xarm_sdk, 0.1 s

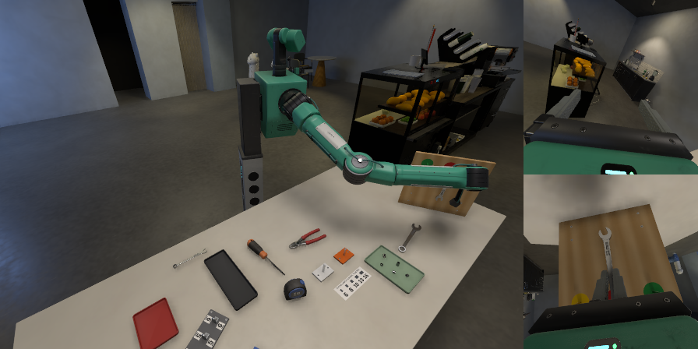R 616 -644 198, 46 66 -59, -82 58 1, 9. L 421 513 457, 100 4 -7, 6 -97 23, 110. Base. Camera -315 -1291 785, 17 83 -54, 98 -21 -2
right.set_servo_cartesian([616.2, -644.2, 197.5, 179.3, 53.6, -125.8])
right.set_gripper_position(72)
left.set_servo_cartesian([420.8, 513.0, 456.9, 107.5, -76.2, 75.5])
left.set_gripper_position(850)
base.move(0.0, 0.0, 0.0)

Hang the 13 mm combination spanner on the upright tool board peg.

right.set_servo_cartesian([620.1, -638.3, 197.1, 179.4, 53.7, -125.7])
right.set_gripper_position(2)
left.set_servo_cartesian([421.1, 512.9, 456.7, 107.3, -76.2, 75.7])
